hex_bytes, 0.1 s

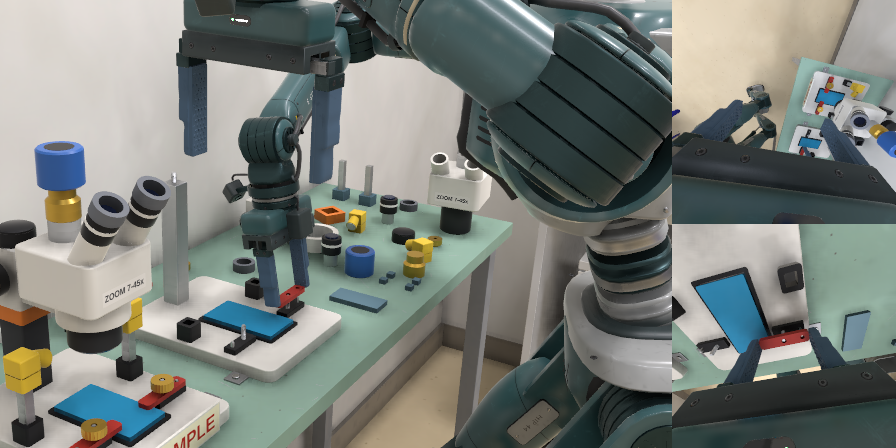R -45 502 1089, 15 98 -8, 48 0 88, 67. L -56 189 668, -1 100 1, -87 -1 48, 110. Base. Camera 541, 2 35 94, 100 -4 0

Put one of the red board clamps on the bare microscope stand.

8008008008008008007C2800800800800800800000800800800
